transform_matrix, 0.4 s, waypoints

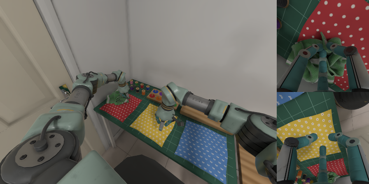R 447 154 919, -2 1 -100, -68 73 2, 30, tips 0 -23 147, 20 12 147, -20 11 147. L 577 560 825, 20 3 -98, -31 -94 -10, 5, tips 0 18 148, 6 -3 150, -6 -3 150. Base. Head 37 39. Camera 95 56 1440, 61 47 -63, 61 -80 0
right matrix: -0.730 -0.684 -0.018 0.447 -0.684 0.730 0.011 0.154 0.006 0.020 -1.000 0.919; gripper: 0.030; thumb: 0.000 -0.023 0.147; index: 0.020 0.012 0.147; middle: -0.020 0.011 0.147
left matrix: 0.927 -0.315 0.204 0.577 -0.328 -0.944 0.032 0.560 0.183 -0.097 -0.978 0.825; gripper: 0.005; thumb: 0.000 0.018 0.148; index: 0.006 -0.003 0.150; middle: -0.006 -0.003 0.150
base: 0.000 0.000 0.000
head: 0.650 0.682

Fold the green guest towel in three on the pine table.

right matrix: -0.730 -0.683 -0.018 0.447 -0.684 0.730 0.010 0.154 0.006 0.020 -1.000 0.919; middle: -0.020 0.012 0.147
left matrix: 0.927 -0.315 0.204 0.577 -0.328 -0.944 0.032 0.560 0.183 -0.097 -0.978 0.829; gripper: 0.019; thumb: 0.000 -0.001 0.138; index: -0.022 0.013 0.128; middle: 0.022 0.013 0.128
head: 0.649 0.682
